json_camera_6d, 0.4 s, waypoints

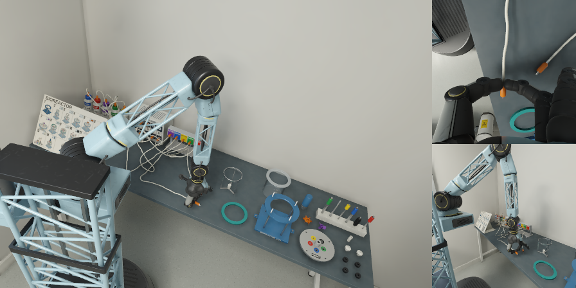R -116 301 1478, -14 73 67, 52 -52 68, 0, tips 0 -14 158, 30 117 163, 0 9 160, -30 117 163. Base. Camera 2015, 17 -76 -62
{"arm": {"position": [-0.116, 0.301, 1.478], "rotation": [-0.841, -0.447, 0.305, 0.522, -0.520, 0.677], "gripper": 0.000, "thumb": [0.000, -0.014, 0.158], "index": [0.030, 0.117, 0.163], "middle": [0.000, 0.009, 0.160], "ring": [-0.030, 0.117, 0.163]}, "base": [0.000, 0.000, 0.000]}

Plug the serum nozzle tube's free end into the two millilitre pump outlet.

{"arm": {"position": [-0.123, 0.282, 1.475], "rotation": [-0.847, -0.442, 0.296, 0.512, -0.529, 0.676], "gripper": 0.000, "thumb": [0.000, -0.010, 0.157], "index": [0.030, 0.120, 0.162], "middle": [0.000, 0.004, 0.158], "ring": [-0.030, 0.117, 0.163]}, "base": [0.000, 0.000, 0.000]}
